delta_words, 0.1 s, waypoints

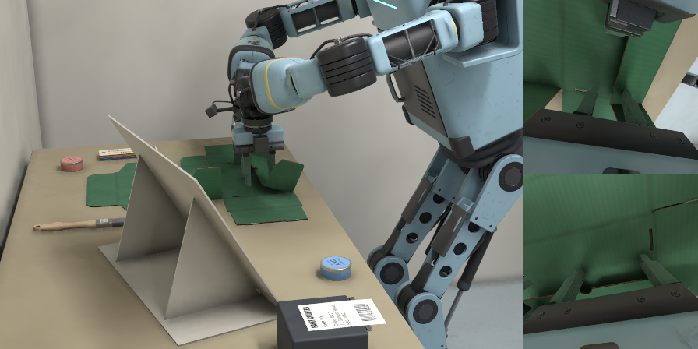R -60 655 1930, -12 99 -2, -19 0 98, 98. L -14 639 1790, 2 100 0, 98 -2 19, 42. Base. Camera 671, 0 33 94, 100 1 0

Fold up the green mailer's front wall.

R right 2 down 14 away 2 ccw 1 tipright 1 open 1 L right 14 up 25 away 2 tipleft 1 open 10 B500500500
